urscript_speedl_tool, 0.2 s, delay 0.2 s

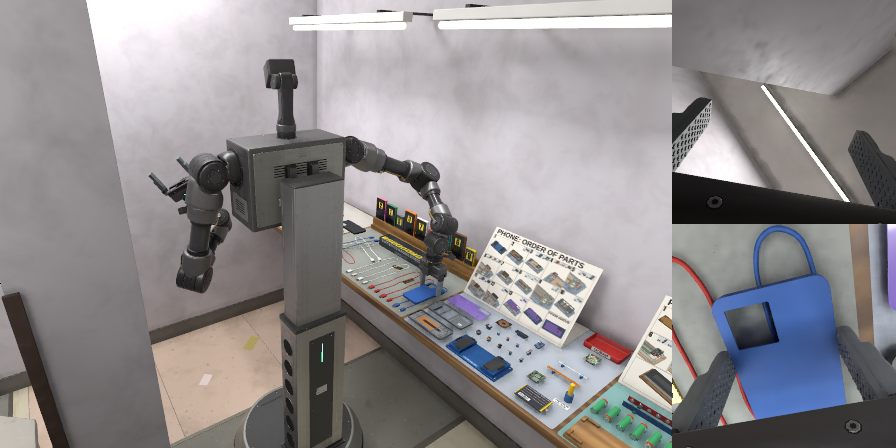R 407 926 1493, 0 100 0, 55 0 -83, 80. L -580 419 1423, -49 -83 -26, 87 -50 -3, 110. Base. Camera 1790, 1 40 92, 100 -2 0

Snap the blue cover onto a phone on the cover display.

speedl(in_tool([-0.004, -0.001, -0.153, 0.00, 0.00, 0.00]), a=5) # right
rq_move(92) # right
speedl(in_tool([0.000, 0.000, 0.000, 0.00, 0.00, 0.00]), a=5) # left
rq_move(0) # left
set_base([0.000, 0.000, 0.00])
